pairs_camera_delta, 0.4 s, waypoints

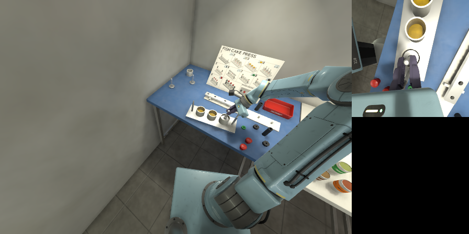R 309 -35 686, -57 47 67, 7 -79 61, 11. Camera 638, 0 -61 -79

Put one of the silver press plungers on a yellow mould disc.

position x=+0 y=+2 z=+3 grip=-11
